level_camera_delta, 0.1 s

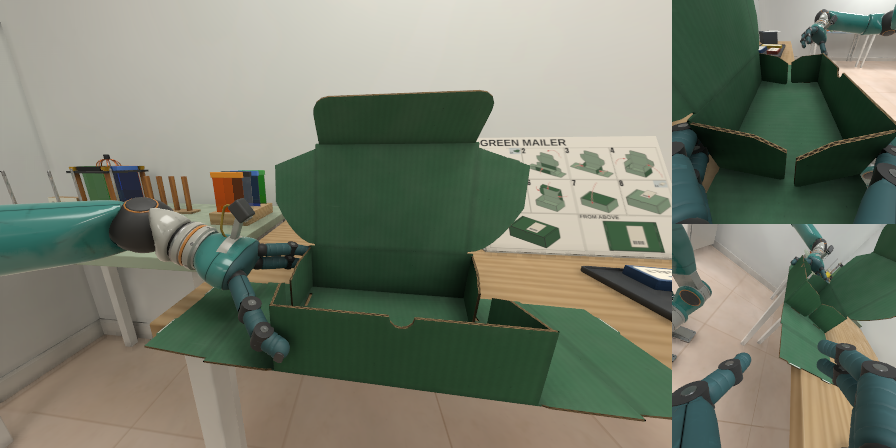R 364 163 104, -84 41 36, 0 -65 76, 73, tips 0 -45 146, 12 45 147, -12 44 147. L -34 166 262, 93 36 -10, -12 4 -99, 126, tips 0 95 132, 12 -85 139, -12 -82 142. Base. Head 7 16. Camera 986, 0 27 96, 100 0 0

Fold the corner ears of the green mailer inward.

R507544493507500498502t500498500i500501500m500501500 L501501500499500500500t500494505i500505503m500508504 B500500500 E499499
